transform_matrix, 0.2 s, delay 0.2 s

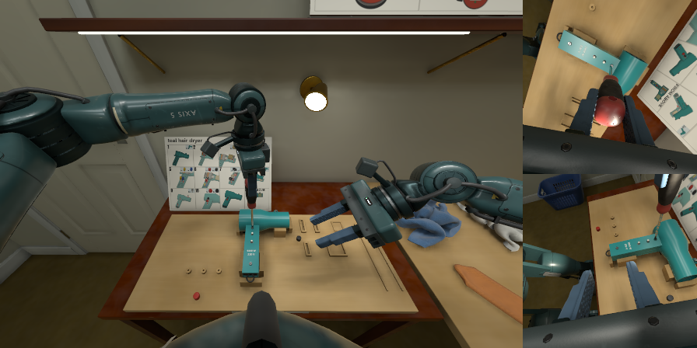R 326 -119 979, 1 77 -64, 100 0 0, 42. L 452 28 986, -1 0 -100, 97 25 -1, 31. Base. Head 0 38. Camera 116 0 1289, 79 0 -61, 0 -100 0
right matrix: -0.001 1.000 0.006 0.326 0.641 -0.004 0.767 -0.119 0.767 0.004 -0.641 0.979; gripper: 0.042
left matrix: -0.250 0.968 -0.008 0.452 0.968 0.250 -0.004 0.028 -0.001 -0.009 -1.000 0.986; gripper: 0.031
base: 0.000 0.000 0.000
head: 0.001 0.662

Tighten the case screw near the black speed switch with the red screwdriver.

right matrix: -0.001 1.000 0.006 0.326 0.641 -0.004 0.767 -0.119 0.767 0.004 -0.641 0.978
left matrix: -0.930 0.367 -0.005 0.454 0.367 0.930 -0.001 0.026 0.004 -0.003 -1.000 0.986; gripper: 0.000
